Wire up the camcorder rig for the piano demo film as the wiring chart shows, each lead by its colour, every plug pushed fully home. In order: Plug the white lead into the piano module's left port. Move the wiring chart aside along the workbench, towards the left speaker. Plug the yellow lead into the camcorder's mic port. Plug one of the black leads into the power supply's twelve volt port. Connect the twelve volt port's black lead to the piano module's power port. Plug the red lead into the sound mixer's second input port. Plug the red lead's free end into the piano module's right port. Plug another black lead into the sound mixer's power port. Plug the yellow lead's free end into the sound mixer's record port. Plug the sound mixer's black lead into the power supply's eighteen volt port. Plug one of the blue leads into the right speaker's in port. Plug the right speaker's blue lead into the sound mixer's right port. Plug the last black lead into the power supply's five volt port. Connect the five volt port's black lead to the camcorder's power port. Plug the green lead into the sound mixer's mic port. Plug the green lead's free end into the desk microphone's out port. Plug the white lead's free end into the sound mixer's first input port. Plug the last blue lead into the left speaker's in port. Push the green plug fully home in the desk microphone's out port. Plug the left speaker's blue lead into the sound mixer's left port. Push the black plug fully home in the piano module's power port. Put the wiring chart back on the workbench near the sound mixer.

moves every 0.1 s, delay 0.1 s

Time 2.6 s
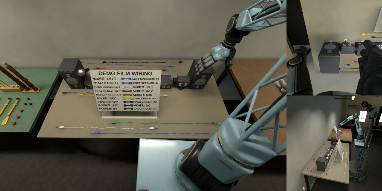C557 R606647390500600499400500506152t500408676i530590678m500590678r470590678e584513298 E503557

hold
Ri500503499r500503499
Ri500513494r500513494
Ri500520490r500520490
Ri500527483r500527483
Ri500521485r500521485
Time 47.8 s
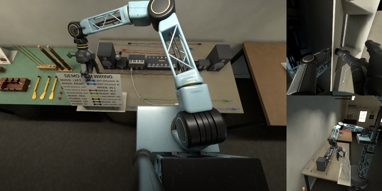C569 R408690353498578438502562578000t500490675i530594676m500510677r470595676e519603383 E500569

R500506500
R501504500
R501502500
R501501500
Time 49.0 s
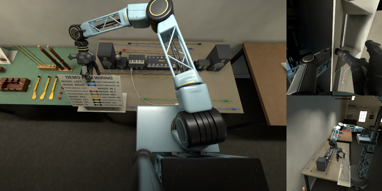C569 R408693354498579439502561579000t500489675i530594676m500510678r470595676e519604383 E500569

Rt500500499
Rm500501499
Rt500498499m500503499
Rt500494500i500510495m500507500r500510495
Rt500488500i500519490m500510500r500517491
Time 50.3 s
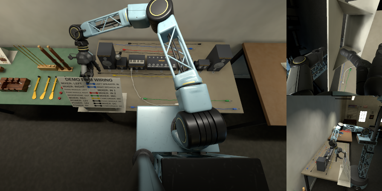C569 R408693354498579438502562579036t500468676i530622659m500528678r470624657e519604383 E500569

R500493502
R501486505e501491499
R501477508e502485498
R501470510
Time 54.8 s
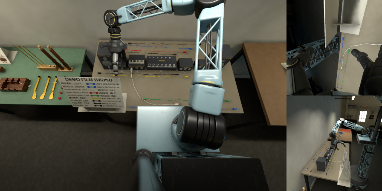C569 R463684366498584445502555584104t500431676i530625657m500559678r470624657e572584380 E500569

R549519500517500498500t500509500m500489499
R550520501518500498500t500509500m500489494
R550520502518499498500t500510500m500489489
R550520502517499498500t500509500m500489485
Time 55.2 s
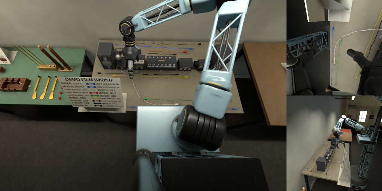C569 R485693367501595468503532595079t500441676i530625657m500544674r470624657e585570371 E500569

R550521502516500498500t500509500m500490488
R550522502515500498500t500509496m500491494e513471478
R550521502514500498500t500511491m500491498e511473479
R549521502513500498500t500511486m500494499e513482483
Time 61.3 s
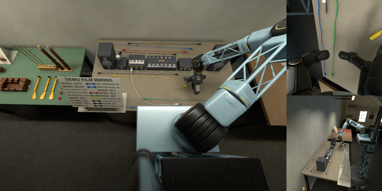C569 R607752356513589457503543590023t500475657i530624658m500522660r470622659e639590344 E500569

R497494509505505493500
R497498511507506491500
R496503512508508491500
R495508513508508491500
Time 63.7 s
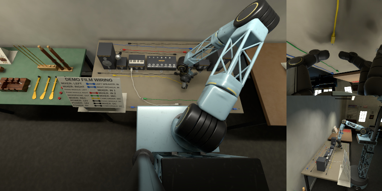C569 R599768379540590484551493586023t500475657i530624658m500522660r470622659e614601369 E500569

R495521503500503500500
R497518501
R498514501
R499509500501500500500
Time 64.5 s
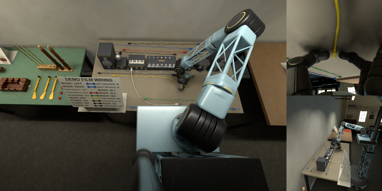C569 R597777380539591483554493584022t500476656i530624658m500522660r470622659e612609371 E500569

hold
Rt500499503
R500504501
R500506501t500499503
hold
R501506501t500498504
hold
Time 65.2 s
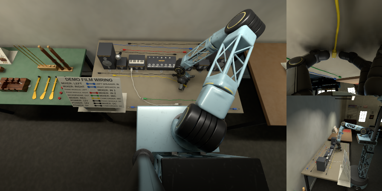C569 R597778380539591483554493584021t500477656i530624658m500522660r470622659e613609371 E500569

hold
Rt500501502i500501499m500497500r500502498
Rt500503502m500495500
Rm500495500
Rm500495500r500503497
Rt500502502m500495500
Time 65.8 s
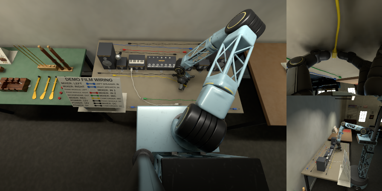C569 R597778380539591483554493584014t500479656i530624658m500517660r470621660e613609371 E500569

Rm500495500
Rt500502502m500495500
Rt500498502m500499500
Rt500504499i500499501m500490494r500502498
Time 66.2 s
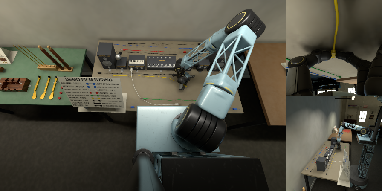C569 R597778380539591483554493584009t500481656i530624658m500513660r470621661e613609371 E500569

Rt500511495i500495504m500480486r500499501
Rt500516492i500491507m500474481r500495504
Rt500515493m500475483r500493505
R500503500t500516493m500474483r500492506
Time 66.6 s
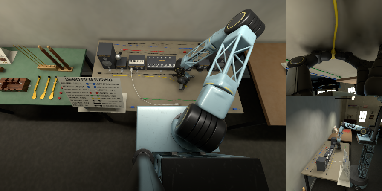C569 R598778380539591484554492584006t500482655i530622659m500511658r470615665e612610371 E500569

R500502500r500492505
R501498500i500492506m500473482r500492505e505500497
R503492499t500516492e504494497
R508485496i500492506m500473480r500494504e507486494
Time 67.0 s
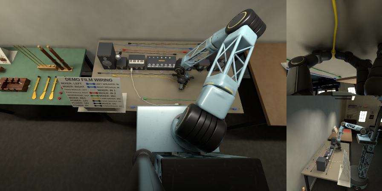C569 R598776379539591484554492584005t500482656i530617663m500511660r470606671e613608370 E500569

R513480494t500515492i500492505m500475482r500494503e508480492
R521479491t500511494i500492505m500479486r500494503e514478487
R531479489t500508496i500492505m500484490r500495503
R539481485t500506497i500492505m500488492r500495502
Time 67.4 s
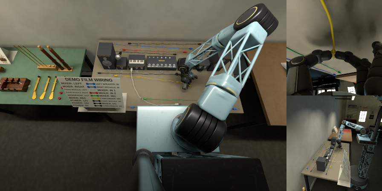C569 R607767376539590484554492584005t500482656i530607670m500511660r470599675e619599365 E500569

R544484483t500507497i500492505m500486492r500497501
R547487482i500491504r500500499
R548489481t500509495i500493503m500483489r500499500e526485474
R549491481t500511494i500495502m500481487
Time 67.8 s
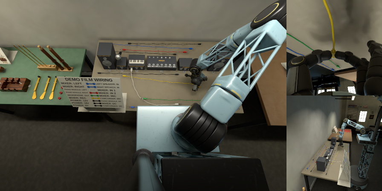C569 R627761368539590483554492584005t500482656i530596675m500511660r470596676e629590355 E500569

R550494481t500513493m500478485
R550496482t500515492m500476483
R549498481t500516490m500473480e521495476
R550499481e521497475
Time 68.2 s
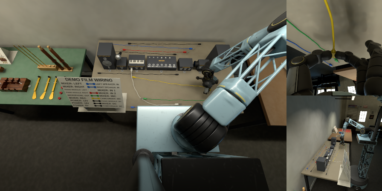C569 R648760360539590483554492584005t500482656i530595676m500511660r470595676e638586344 E500569

R551500482t500518490m500471480e519499477
R550501482e518500478
R549502482e517501479
R549502482t500516491m500473481r500499500e516503479
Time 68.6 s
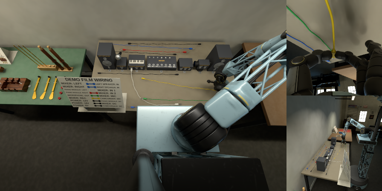C569 R670761352539590483554492584005t500483657i530595676m500511660r470595676e646586335 E500569

R550502482t500515492i500499501m500475483e515503480
R550502482t500515491e515504480
R550502482t500517490m500472480e515506480
R548502482t500518489m500471479e513507482
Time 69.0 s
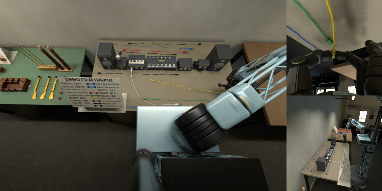C569 R691762345539591483554492584005t500483657i530594677m500511660r470594676e652588326 E500569

R547501482i500500499e513507481
R541500485t500516490m500473481e512507482
R534499488t500517490m500472480
R525499491t500516490
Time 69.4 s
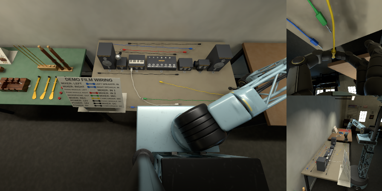C569 R709762338539591483554492584005t500483657i530593676m500511660r470594676e657591319 E500569

R516498495t500513492i500497502m500477485r500497501
R508499497t500510494i500495503m500482489r500494503
Rt500508496i500497502m500485492r500497502
Ri500501500r500501500
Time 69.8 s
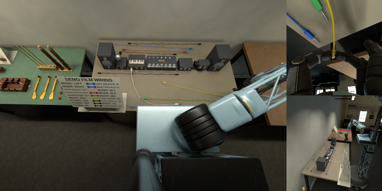C569 R714762336539590483554492584005t500483657i530590678m500511661r470590678e658591317 E500569

Ri500503499r500503499
hold
hold
R499498500i500502499r500502499
R499495500
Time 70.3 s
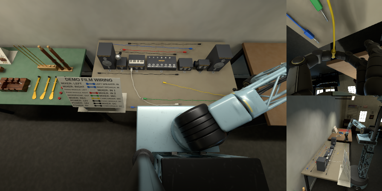C569 R714761336539590483554492584005t500482657i530593677m500511661r470593677e658591317 E500569

R499490501499499500500
R498487502499498500500
R495484503499495500500
R491484504499491500500
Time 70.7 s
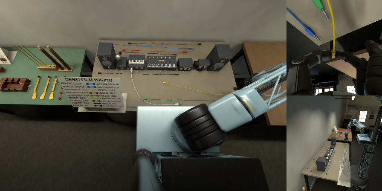C569 R713756337540590484550493586005t500482657i530594677m500511661r470594677e657586317 E500569

R487487508498487499500t500509495m500484491
R483491511497484499500t500511493m500481488e493488505
R479495514497482499500t500511494i500499500m500482489
R477498515497482498500
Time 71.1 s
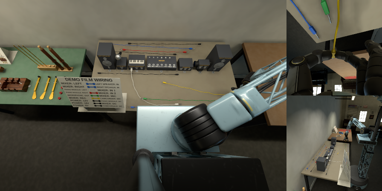C569 R706752342544589491529495596005t500483657i530594677m500511661r470594677e653580319 E500569

R473501517497482498500t500513492m500478486
R471502519496482499500t500515491i500501499m500476484e495499508
R471502519496482499500t500516490m500473481
R471503520496481500500t500518489m500471479
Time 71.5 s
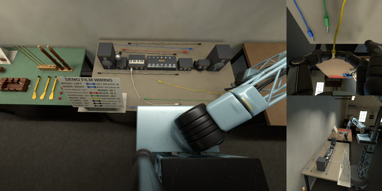C569 R694752350548588499502500600005t500483657i530594676m500511661r470594677e651580323 E500569

R470504521497481500500
R470504522497482500500e494502511
R472504521496482501500e493502512
R474503521496481501500
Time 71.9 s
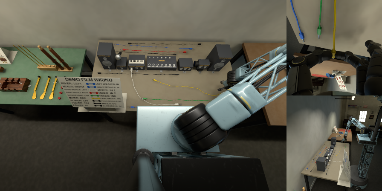C569 R681754359546588507474506596005t500483657i530594676m500511661r470594677e648580329 E500569

R473503521497481502500
R474502520497482502500
R476502521498482503500
R477502521498482503500e496499505
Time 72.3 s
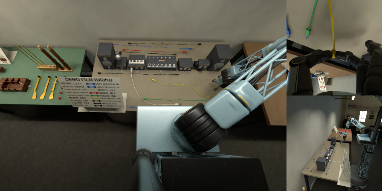C569 R670755368541590515448509585005t500483657i530594676m500511661r470594677e644580334 E500569

R477501521498481504500e497499503
R477501520499481504500
R477500521500482505500
R477500521500482506500
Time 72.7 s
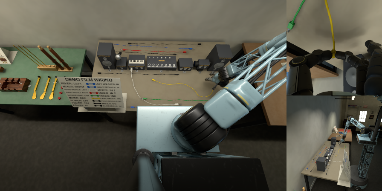C569 R661756376532592522429508570005t500483657i530594676m500511661r470594677e642579336 E500569

R477500522501482506500
R476500522501482506500
R475499521502482506500
R474500522503482506500
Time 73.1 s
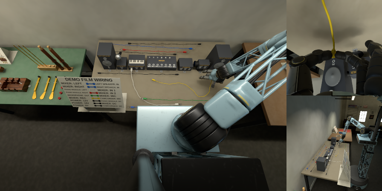C569 R649756387515594531411500545005t500483657i530594676m500511661r470594677e643579335 E500569

R476502521504482506500
R477504522505483507500
R479507522505484507500
R482511520505484506500
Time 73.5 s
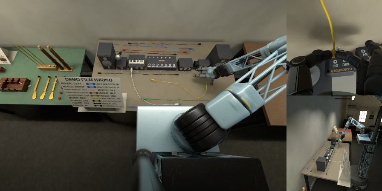C569 R638757397498593537403490520005t500483657i530594676m500511661r470594677e649586330 E500569

R487513517505487505500
R492513512505490504500
R495510507504493503500
R498506504503496502500
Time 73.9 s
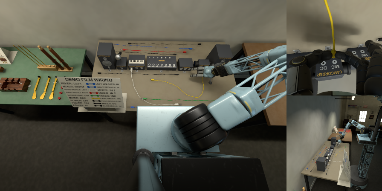C569 R634762402487590541401484504005t500483657i530594676m500511661r470594677e654595326 E500569

R500503503t500517489i500500501m500473481
Rt500514492i500497502m500478486r500497501
Rt500510494i500494503m500483490r500494502
R499500499t500508495i500496501m500486492r500497501
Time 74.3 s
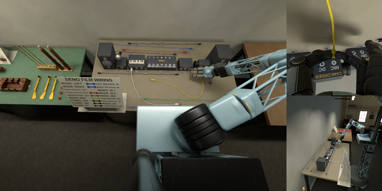C569 R634763403485589542402483502005t500483657i530593677m500511661r470593677e657599323 E500569

R499500500i500500499r500501500
R499500502500500501500i500503499r500503499
R499499505
R499499508500500502500
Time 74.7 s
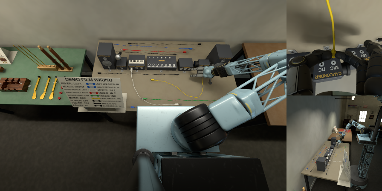C569 R634763404484589543402482502005t500482657i530592677m500511661r470592677e657599323 E500569

R498499511500500503500i500501499r500502499
R498500512500500503500
R499499512500500502500
R499499510
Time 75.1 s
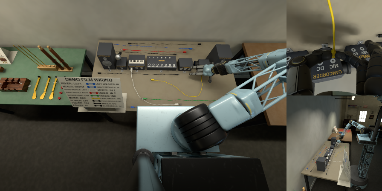C569 R633763409481589542402478502005t500482657i530594676m500511661r470594676e657601324 E500569

R500500508
R500500507
R500500508
R500500507
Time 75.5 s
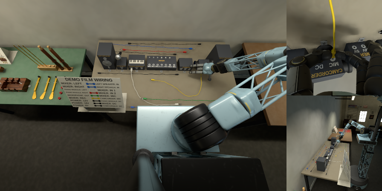C569 R633763413481589542402478502005t500482657i530594676m500511661r470594676e655602327 E500569

R500500505
Rt500511494i500501500m500483490
Rt500512493m500480488
Rt500514492m500478486
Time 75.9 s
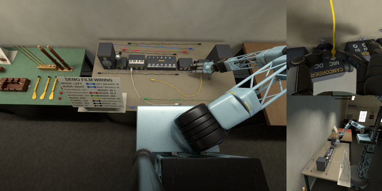C569 R633763414481589542402478502005t500483657i530595676m500511661r470594676e655602327 E500569

Rt500516490m500475483
Rt500518488m500471479
R499500505m500471480
R499501508
R499501509
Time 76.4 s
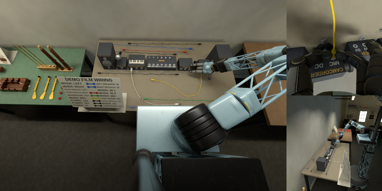C569 R633763414481589542402478502005t500483656i530595676m500511661r470594676e655602328 E500569

R499501509
R500501509
hold
R499501506
